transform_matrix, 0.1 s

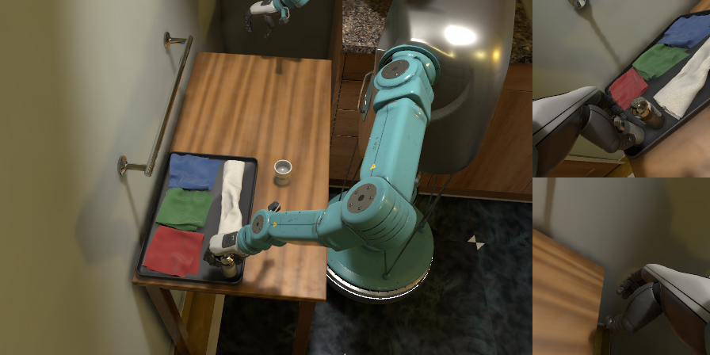R 567 -258 122, 14 -2 -99, 98 -12 14, 45, tips 15 16 124, 21 77 125, 4 77 125. L 348 529 65, 0 0 -100, -97 -25 0, 29, tips 15 -24 124, 21 -66 125, 4 -70 126. Base. Camera 83 983 1107, 20 -56 -81, -94 -34 0
right matrix: 0.122 0.982 0.142 0.567 0.993 -0.121 -0.016 -0.258 0.001 0.143 -0.990 0.122; gripper: 0.045; thumb: 0.015 0.016 0.124; index: 0.021 0.077 0.125; middle: 0.004 0.077 0.125
left matrix: 0.254 -0.967 0.001 0.348 -0.967 -0.254 -0.001 0.529 0.001 -0.001 -1.000 0.065; gripper: 0.029; thumb: 0.015 -0.024 0.124; index: 0.021 -0.066 0.125; middle: 0.004 -0.070 0.126
base: 0.000 0.000 0.000

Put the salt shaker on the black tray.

right thumb: 0.016 0.016 0.124; index: 0.021 0.076 0.125; middle: 0.004 0.076 0.125
left matrix: 0.252 -0.968 0.000 0.348 -0.968 -0.252 -0.001 0.528 0.001 0.000 -1.000 0.060; gripper: 0.014; thumb: 0.016 -0.039 0.120; index: 0.020 -0.058 0.123; middle: 0.004 -0.063 0.124
